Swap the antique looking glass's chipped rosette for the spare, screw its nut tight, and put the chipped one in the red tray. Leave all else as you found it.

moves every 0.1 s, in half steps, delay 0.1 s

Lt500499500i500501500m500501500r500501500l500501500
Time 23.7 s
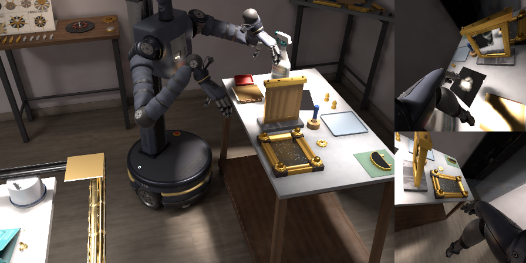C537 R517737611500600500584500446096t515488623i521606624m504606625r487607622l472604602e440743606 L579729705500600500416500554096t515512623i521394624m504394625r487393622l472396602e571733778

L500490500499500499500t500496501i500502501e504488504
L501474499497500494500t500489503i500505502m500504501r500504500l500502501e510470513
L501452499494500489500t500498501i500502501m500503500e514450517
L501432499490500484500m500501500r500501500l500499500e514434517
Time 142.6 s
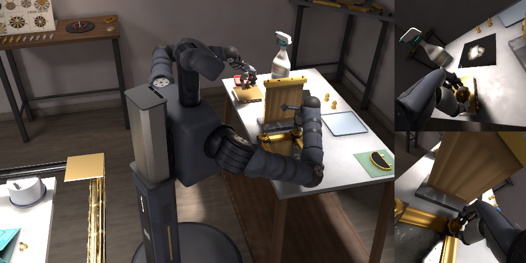C537 R607769616500600500517500599017t514531624i522563625m504562624r488558621l472560609e595747518 L557757691500600500417500444040t515480624i521426625m504425625r488431622l472429609e456704675

R499498501500610500500
R499498501500596500500e479506550
R499498501499554499500
hold
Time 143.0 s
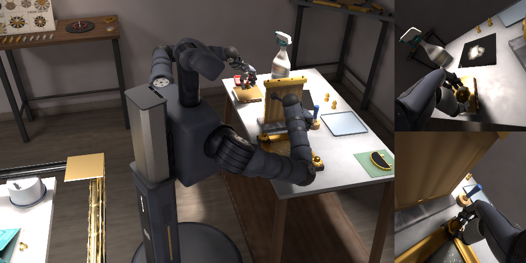C537 R606769616500600501578499562017t514531624i522563625m504561624r488558621l472560609e590751524 L557757691500600500417500444040t515480624i521426625m504425625r488431622l472429609e456704675

hold
R500498503499502501500t504512497i499492498
Rt502506499i499496499
R500498500500498500500t500499500i500501500m500501500
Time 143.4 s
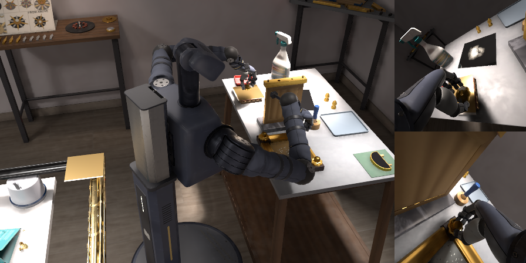C537 R606769616500600500580500559017t514530624i522563625m504561624r488558621l472560609e590750526 L557757691500600500417500444040t515480624i521426625m504425625r488431622l472429609e456704675

R500496500499488499500t500499500i500502500m500502500r500502500l500502500
R500498500497450500500t500498500i500503500m500504500r500504500l500504500
R500500500499412501500
R501500499501398501500
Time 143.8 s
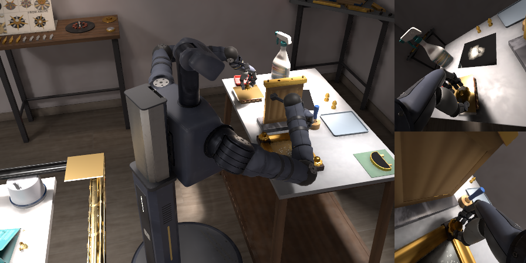C537 R606769617500600499562501579022t513528624i522565625m504564624r488560621l472563609e591750524 L557757691500600500417500444040t515480624i521426625m504425625r488431622l472429609e456704675

R501498499501394501500
R501500499500396500500
R503500497501398501500 L500500500
R501500499500396503500i500501500r500502500l500502500
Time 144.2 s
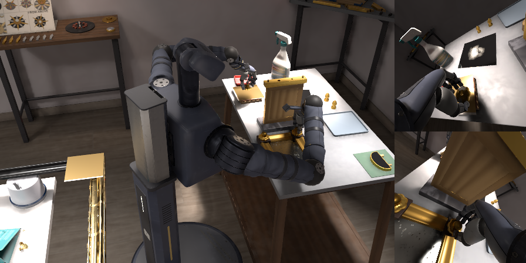C537 R607769616501600499488501599024t513527624i521566626m504565624r488562621l472564609e596745519 L557757691500600500417500444040t515480624i521426625m504425625r488431622l472429609e456704675

R500498500501394501500t501501500i500499500r500505500l500504500
R500498500501396501500r500504500
R500500500500402500500t501502500i500498500m500500501r500498500l500498500
R499500501500430500500t501505500m500497501r500495500l500495500
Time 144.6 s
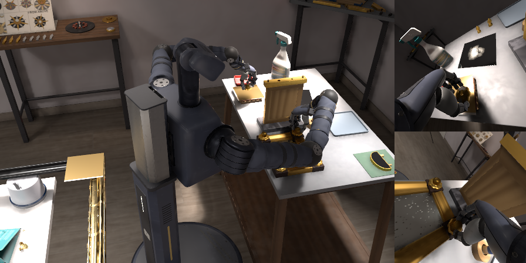C537 R607769616500600500421500561023t514528624i521566626m504565624r488566622l472568609e595735533 L558757691500600500417500444040t515480624i521426625m504425625r488431622l472429609e456704675

R499500501500466500500m500496501
Rt501500500m500495500
R499502499500502500500t500505498i499497499m500500499r500498500l500498500
R500502500499532499500t501510497i499494498m500500498
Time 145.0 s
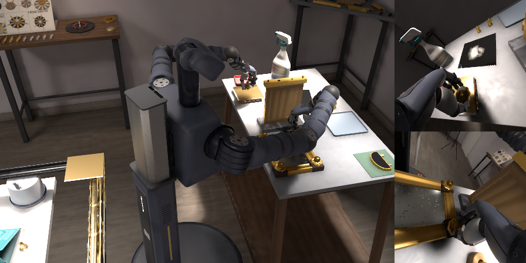C537 R606769617500600500409500541020t515528625i521565626m504562626r488561621l472562609e592727543 L558757691500600500417500444040t515480624i521426625m504425625r488431622l472429609e456704675

R500502500499568499500m500500499 L499500501
R501500499501592499500t501507499i500497500
R501500499501602499500 Lt500485497i500509499m500505499
R500500500501606501500t501508498i500495499
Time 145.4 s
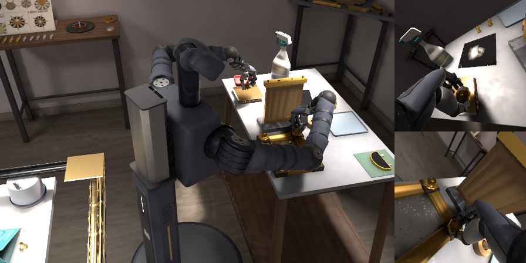C537 R607769616501600499443501582019t515530624i521565626m504563625r488559622l472561609e595737530 L557757691500600500417500444040t515480624i521426625m504425625r488431622l472429609e456704675

R497500500501604501500t501509498i499493498e493544448
R499500501500604500500t502511497i499493498m500498500
R499500501500606500500t502512496i499492497m500498499e480534497
R500500500500608500500t503513496
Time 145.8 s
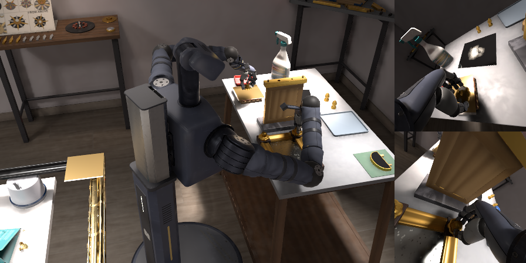C537 R606769616500600499519501598018t514531624i521564625m504562625r488559622l472561609e595746519 L557757691500600500417500444040t515480624i521426626m504425625r488431622l472429609e456704675

R501500501500610500500
R501498501500594500500t501508498i500495499m500499500e483502545 L501500499
R501498501499552499500t500502500i500499500m500500501
Rt500499500i500501500m500501500r500501500l500501500
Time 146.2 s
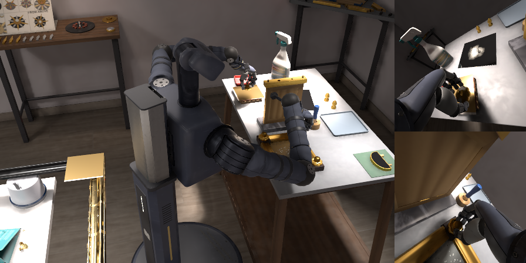C537 R606769616500600501579500562018t514530624i521564625m504562625r488559622l472561609e590751525 L557757691500600500417500444040t515480624i521426626m504425625r488431622l472429609e456704675

R500498500497498500500t501498500i500503500m500503500r500503500l500503500 L500498500
R500498500499478501500i500503500m500504500r500504500l500504500 Lt502486497
R500500500499438501500m500503500
R501502499499406499500r500501500l500501500
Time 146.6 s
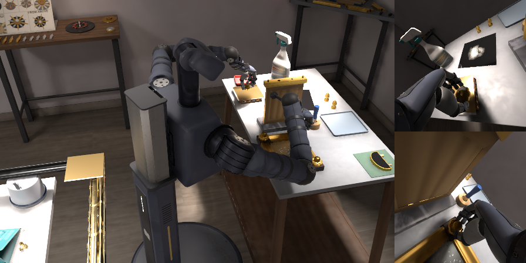C537 R606769617500600500571500570024t514527624i521567625m504565625r488562621l472564609e590750525 L557757691500600500417500444040t515480624i521425626m504425625r488431622l472429609e456704675

R501500499500396500500
R501498499501394501500
R500498500501396501500t500499500r500502500l500502500
R500498500501396501500r500505500l500505500
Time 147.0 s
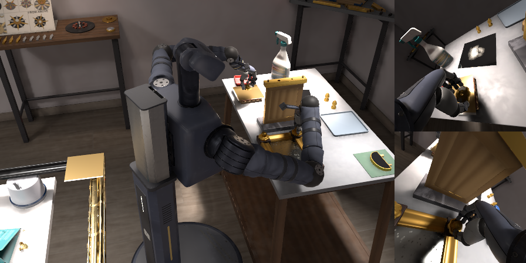C537 R607769616501600499501501600024t515528624i521567625m504566625r488563622l472565609e595746518 L557757691500600500417500444040t515480624i521425626m504425625r488431622l472429609e456704675

R500500500500396503500m500501500
R500500500500396503500t500501500r500501500l500501500
R500498500500398500500t501506499i500498499m500499500
R500498500501408499500t500505500i500496500m500496501r500495500l501495500
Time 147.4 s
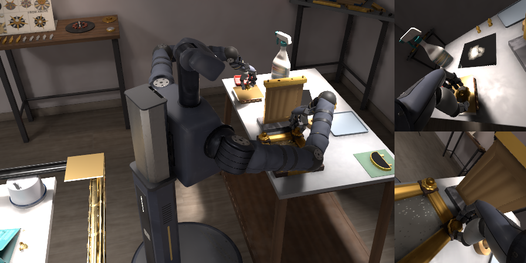C537 R607769616500600500423500564024t515528624i521567625m504567625r488566621l472568609e595734534 L557757691500600500417500444040t515480624i521425626m504425625r488431622l472429609e456704675

R499500501500440500500t500501500r500495500l501495500
R499500501500472500500t500498500m500496500r500495500l500495500
Ri500495500m500496500
R501500499500510500500t500506499i499498499m500499499r500497500l500497500
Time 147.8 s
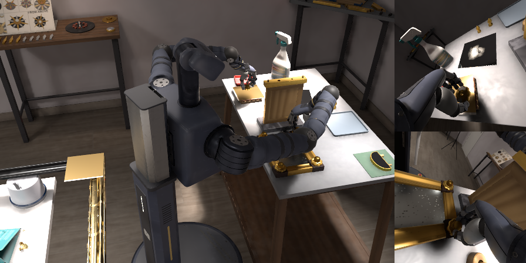C537 R606769617500600500408500540021t515527624i521564625m504562625r488561622l472563609e592727543 L557757691500600500417500444040t515480624i521425626m504425625r488431622l472429609e456704675

R501502499499544499500t501511498i499496499m500499499
R501502499499578499500t501512497
R500500497500596500500i500495499
R499500499501604499500t502510497i500493498m501498499
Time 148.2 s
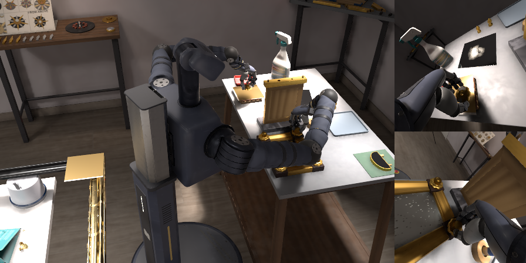C537 R607769617500600499432501573017t515531624i521564626m504562625r488559622l473561609e595734534 L558757691500600500417500444040t515480624i521425626m504425625r488431622l472429609e456704675

R497500500500606500500t502511497i500492497m501496499
R497500500501604501500t502512497e490546456
R499500501501604501500
R499500501500608500500t503512497i499493498
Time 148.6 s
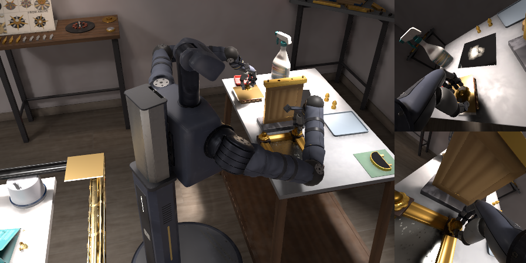C537 R607769616500600500505500600017t514531624i521563625m504561625r488559622l473561609e595745519 L557757691500600500417500444040t515480624i521425626m504425625r488431622l472429609e456704675

R499500501499610499500
R499498501500608500500
R499498501501580499500
R500498503500536497500e492496523
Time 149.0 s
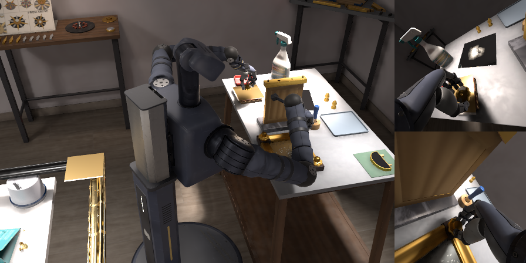C537 R606769616499600501574500567017t514530624i521564625m504561625r488559622l473561609e591751523 L557757691500600500417500444040t515480624i521425626m504425625r488431622l472429609e456704675

hold
hold
Rt504512497
R501498501499502501500t502506498i500497499m500499499
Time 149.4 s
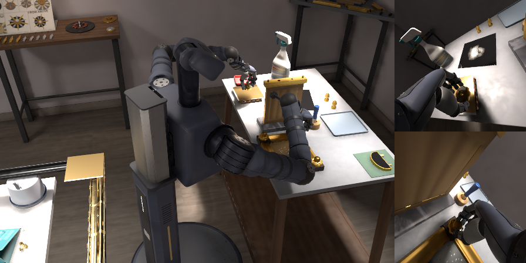C537 R606769616500600501580499560017t514530624i521563625m504561625r488559622l473561609e590750526 L557757691500600500417500444040t515480624i521425626m504425625r488431622l472429609e456704675

Rt499500500i500501500m500501500
R500498503497498500500t499498500i500502500m500502500r500502500l500502500
R499498501499486499500t500498500i500503500m500503500r500504500l500504500
R500500500500450500500t500498500m500503500
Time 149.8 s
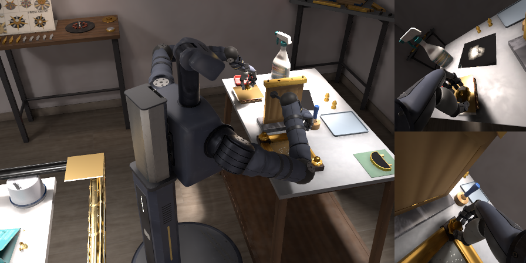C537 R606769617500600500579500561021t513528624i521565625m504563625r488560622l473562609e590750526 L557757691500600500417500444040t515480624i521425626m504425625r488431622l472429609e456704675

R501500499499414501500i500501500 Lt502486497i499510498
R501500496499398501500i500499500
R501500496500394500500t501500500i500499500m500502500r500504500l500504500 L501500499
R501498499501392501500i500501500r500505500l500505500
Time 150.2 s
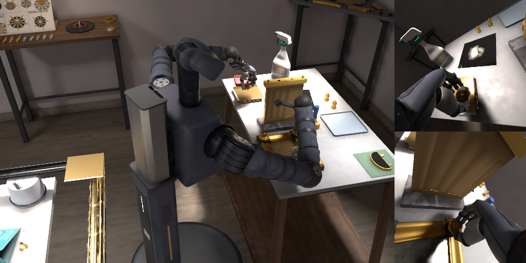C537 R606769616500600499527501596024t514526624i521566625m504565625r488563622l473565609e594748519 L558757691500600500417500444040t516480624i521426626m504425625r488431622l472429609e456704675

R503498500501392501500i500501500
R501500501501394501500
R500500500501394501500t501501500i500501500r500499500l500499500
R500498500501398501500t501505499i500499500m500499500l500499500
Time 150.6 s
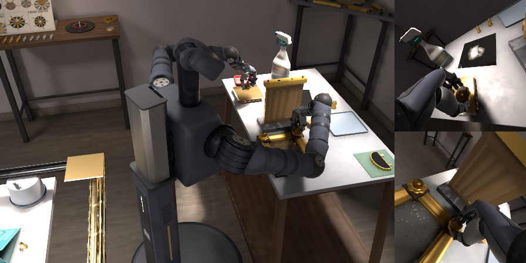C537 R607769616501600499449501586026t515526624i521567625m504567625r487568622l473569609e596740524 L558757691500600500417500444040t516480624i521426626m504425625r488431622l472429609e456704675

R499498501500404500500t501510498i500496499m500498499r500495500l500495500 L497498500
R499498501500432500500t500504500i500496500m500496500r500495500l500495500
R499500501500468500500t500497501i500501501r500495500l500495500
Rm500497501 L500500500
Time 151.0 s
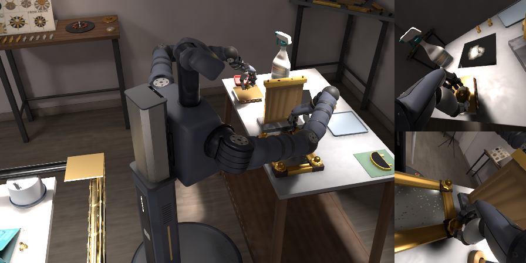C537 R607769617500600500409499542020t516529624i521565625m504564625r488563622l472564609e593729541 L557757691500600500417500444040t516480624i521426626m504425625r488431622l472429609e456704675

R500500500499504499500t499502500i500499500m500501501r500498500l500498500
R500500500499534499500t500509498i500495499m500500499
R501502499500572500500t500511498i500494499m500499499r500499500l500499500
R500502497500594500500t501511497i500495499m500498499r500499500l500499500
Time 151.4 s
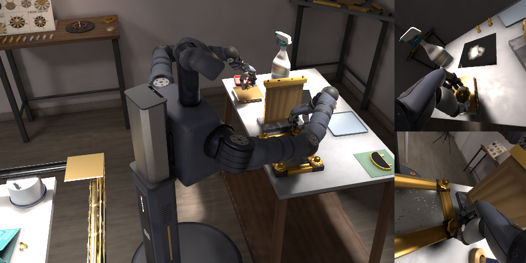C537 R607769617500600499418501557020t515529624i521564625m504563625r488560622l472562609e593730540 L557757691500600500417500444040t516480624i521426626m504425625r488431622l472429609e456704675

R499500499500602500500t502510497i499494498
R497498500501606499500t504511497i499493498m500498500 Lt500486497
R497498500501606499500t504512497i499492498
R497498500503606500500m500498499e490534470
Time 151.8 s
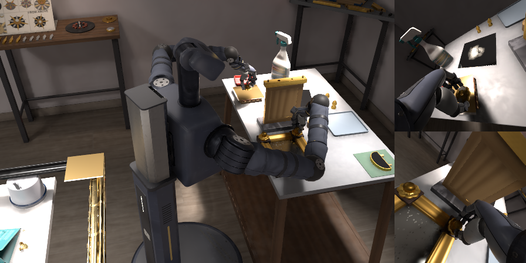C537 R607769616500600499481501598017t513531624i521564625m504562625r488559622l472561609e596742522 L557757691500600500417500444040t516480624i521426626m504425625r488431622l472429609e456704675

R499498501501606499500
R499498501500608500500t504512496i500492497
R500498503500610500500
R500498503500588497500
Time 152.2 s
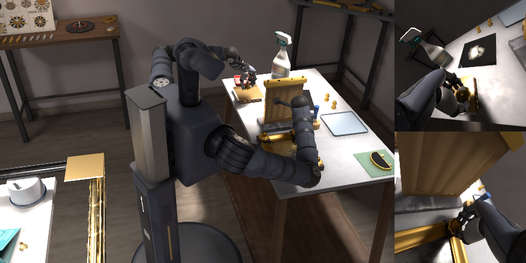C537 R607769616499600500558501581016t514532624i521564625m504562624r488559622l472561609e593748520 L557757691500600500417500444040t515480624i521426626m504425625r488431622l472429609e456704675

R500496503500546497500
R500496503t505513497i499493498
hold
hold
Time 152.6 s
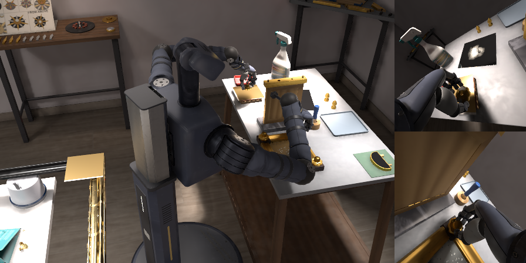C537 R606769616499600500580500560017t514531624i521564625m504561624r488559622l472561609e590750526 L557757691500600500417500444040t515480624i521426626m504425625r488431622l472429609e456704675

R500498503t503507498i500496499m500499500
Rt500501500i500499500m500499500
R500496503499498499500t499499500i500501500m500501500r500502500l500502500
R500496503499488499500t500497500i500503500m500503500r500503500l500503500
R500498503500450500500m500503500r500503500l500503500
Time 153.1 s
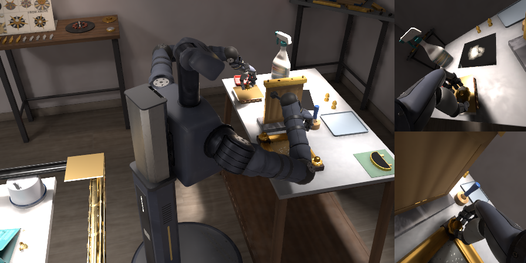C537 R606769616500600500580500560019t513529624i521565625m504561624r488560622l472561609e590750526 L557757691500600500417500444040t515480624i521426626m504425625r488431622l472429609e456704675

R500498500500412500500i500501500
R501500496500398500500i500499500
R503500497500394500500
R504498499501396501500m500501500r500504500l500504500 L501500499
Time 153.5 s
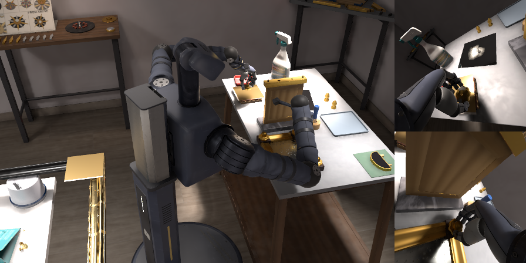C537 R606769616500600499527501596023t514527624i521566625m504564624r488562622l472564609e595746518 L557757691500600500417500444040t515480624i521426626m504425625r488431622l472429609e456704675

R503498500501398501500t501499500m500502500r500505500l500506500
R500500500501396501500i500501500l500505500
R501500499501394501500t501501500i500499500m500500501r500501500l500501500
R500498500500398500500
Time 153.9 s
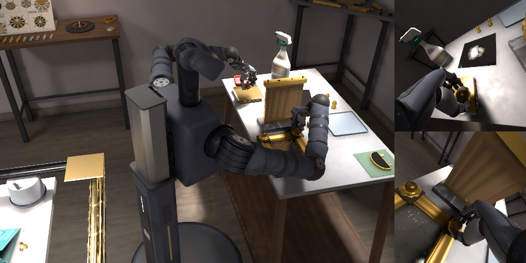C537 R607769616500600499459501591024t514527624i521566625m504566624r487567622l472569609e596740523 L558757691500600500417500444040t515480624i521426626m504425625r488431622l472429609e456704675

R499498501500402500500r500498500l500498500
R499500501500428500500t500505500i499500500m500495500r500495500l500495500 L499500501
R500500500500464500500i500501500m500495500r500495500l500495500
Rt500504499i500498499m500500499r500495500l500495500 L499498499
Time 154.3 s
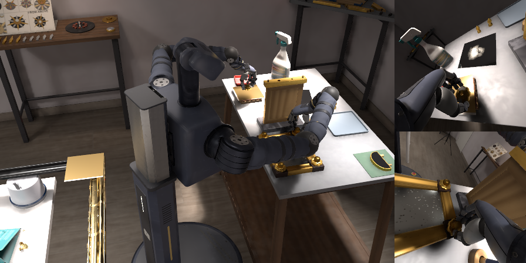C537 R606769617500600500411500545022t515528624i521566625m504564625r487565622l472567609e593729541 L557757691500600500417500444040t515480624i521426626m504425625r488431622l472429609e456704675

R499502499500502500500t501507498i500496499m500501499
R500502500499532499500t501510497i500494499m500499499
R500502500499566499500i500496499
R499500499500584500500t501510497i500496499
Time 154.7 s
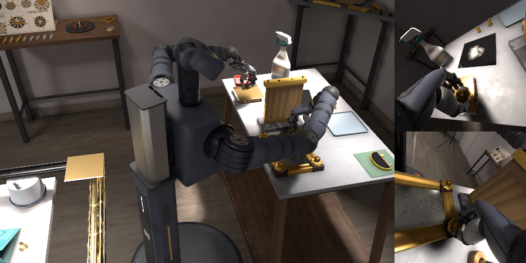C537 R607769617500600499413500549019t515530624i521564625m504563625r488560622l472562609e593730540 L557757691500600500417500444040t515480624i521426626m504425625r488431622l472429609e456704675

R500500500503590500500
R499500501503592500500t502510498i499494499m500497499r500499500l500499500
R499500501500592500500
R499500501500590500500m500498499
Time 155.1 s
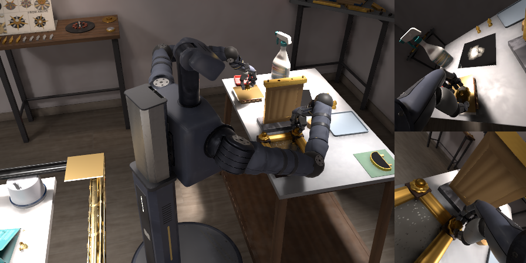C537 R607769616501600500462500592018t514530624i522564625m504563625r488560622l472562609e596741523 L557757691500600500417500444040t515480624i521426626m504425625r488431622l472429609e456704675

R500500500501590501500
R500500500501590501500
R501500501500590500500
R501500501499590499500
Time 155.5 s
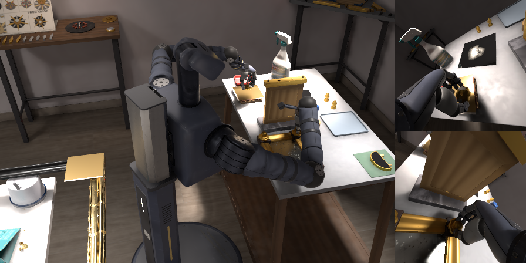C537 R606769616500600500529500596018t514530624i521564625m504563625r488559622l472561609e595746517 L557757691500600500417500444040t515480624i521426626m504425625r488431622l472429609e456704675

R501500501499590499500t503510497i500495498 L503500500
R503500500500566500500t501504499i500498500m500499500e486502540
R503500500499530501500t500499500i500501500m500501500 L500500500
R501498499497506500500t500499500i500502500m500502500r500502500l500502500
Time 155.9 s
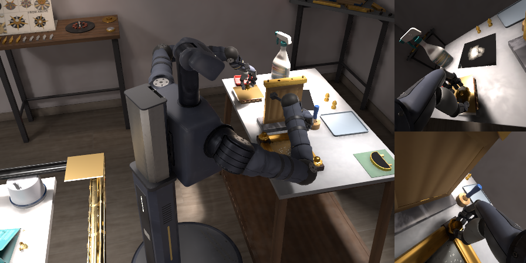C537 R606769616500600501579499562018t514530624i521564625m504562625r488559622l472561609e591749525 L558757691500600500417500444040t515480624i521426626m504425625r488431622l472429609e456704675

R500498500497494500500t500498500i500504500m500504500r500504500l500504500
R500500500499462499500t500498500
R500500500500422500500i500501500
R501500499499400501500
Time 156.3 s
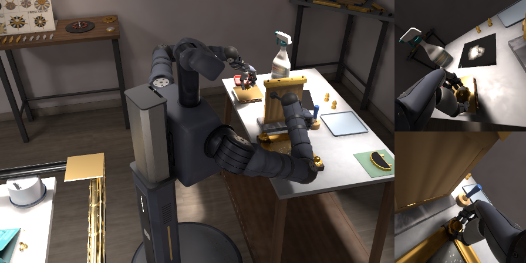C537 R606769617500600500572500569025t514527625i521567625m504566625r488562622l472565609e592748523 L557757691500600500417500444040t515480624i521426626m504425625r488431622l472429609e456704675

R503500497499394501500r500505500l500505500 L500500500
R501498499501394501500t501500500
R500498500501396501500m500501500
R500498500501396501500
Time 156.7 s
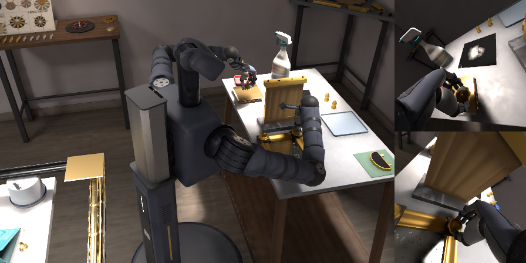C537 R607769616500600499503501600025t514526624i521567625m504566625r487567622l472569609e597744518 L557757691500600500417500444040t515480624i521426626m504425625r488431622l472429609e456704675

R499500501501394501500t500501500r500499500l501499500
R500500500501396501500t501505499i499499500
R500498500500400500500t501509498i499496499m500498500
R499498501500420500500t500505500i500495500m500496500r500495500l500495500
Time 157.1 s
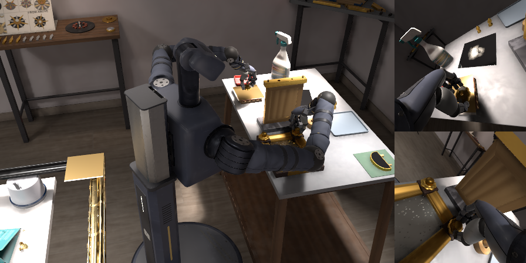C537 R607769616500600500431500572024t515528624i521567625m504567625r488567622l473569609e596735531 L557757691500600500417500444040t515480624i521426626m504425625r488431622l472429609e456704675

R499498501500454500500t500498500i500501500
R500500500500482500500t499498500m500496500r500495500l500495500
R500500500500498500500t499501500i500499500m500501501r500496500l500496500
R500500500499520499500t500507499i500496500m500501500r500499500l500498500
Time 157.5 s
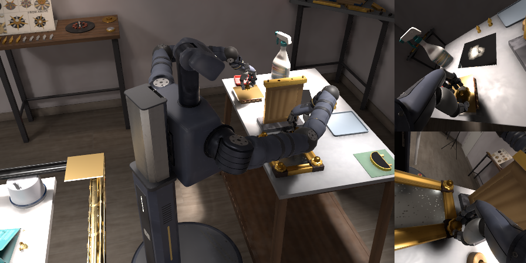C537 R607769617500600500408500540022t516528624i521566625m504563625r487562622l473564609e592727543 L557757691500600500417500444040t515480624i521426626m504425625r488431622l472429609e456704675

R500502500499552499500t501511498i500493499m500500499r500498500l500498500
R501502499500576500500t501513497m500498499r500499500
R499500499503584500500i500494498
R499498499501584499500i499493498m500498500r500499500l500499500e514538424
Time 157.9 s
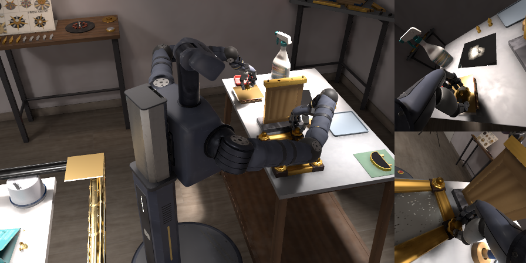C537 R607769617500600499427501569018t514531624i521564626m504563624r487559622l473561609e595734533 L557757691500600500417500444040t515480624i521426626m504425625r488431622l472429609e456704675

R497498500500584500500 Lm501506498
R499500501501584501500t503511497i499492498
R499500501501584501500t504511497
R499500501500584500500
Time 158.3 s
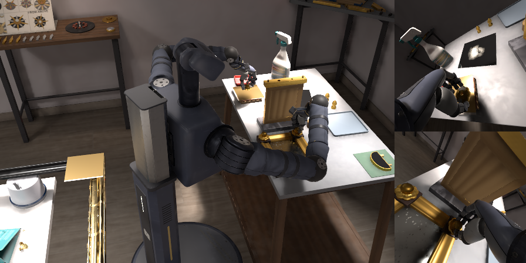C537 R607769616500600500483500599017t513531624i521564625m504562625r488559622l472560609e597742519 L557757691500600500417500444040t515480624i521426626m504426625r488431622l472429609e456704675

R499500501500584500500
R499498501500568500500t502506499i500496499
R501498501500536500500t501501500i500499500m500499500
Rt502499500i500502500m500501500r500502500l500502500
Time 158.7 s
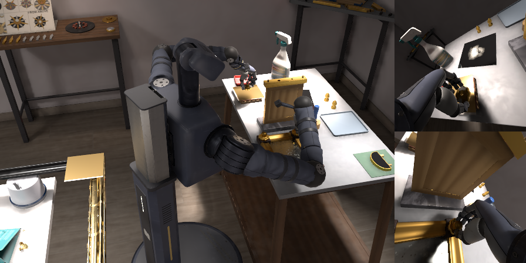C537 R606769616500600500541500591017t512531624i521564625m504563625r488559622l472560609e596745517 L557757691500600500417500444040t515480624i521426626m504426625r488431622l472429609e456704675

R500498500499498499500t502498500i500503500m500503500r500503500l500503500
R499498501499480499500t502497500i500504500m500504500r500504500l500504500
R500500500499454501500
R501500499499436501500t501501500i500499500m500500499r500501500l500501500
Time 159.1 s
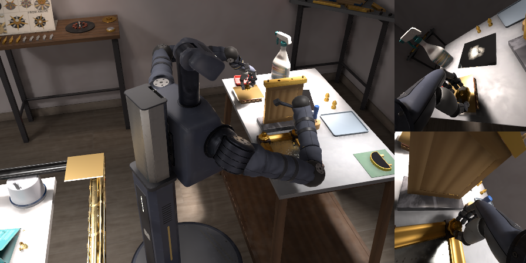C537 R606769617501600500539500592024t513527625i521567626m504565625r487561622l472563609e596745517 L557757691500600500417500444040t515480624i521426626m504426625r488431622l472429609e456704675

R501500499500430500500t501501500m500499500r500503500l500503500
R501500499501440501500t502507500i500494500m500496501r500498500l500498500
R500500500501464501500i500494500
R500500500500486500500t501501500i500497500m500496500
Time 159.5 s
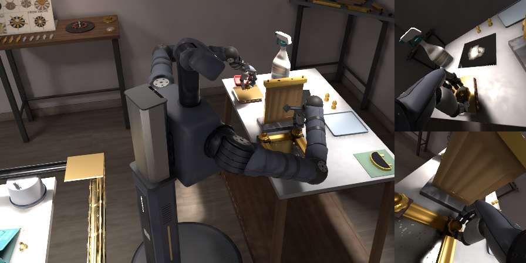C537 R606769617500600500492500600022t514528625i521565626m504565625r487564622l472565609e598742518 L557757691500600500417500444040t515480624i521426626m504426625r488431622l472429609e456704675

R500500500500498500500t500505498i499497498m500501499r500497500l500497500
R500502500500510500500t500510497i499495498m501500499
R500500500500528500500t501514496i499494498
R500498500500530500500
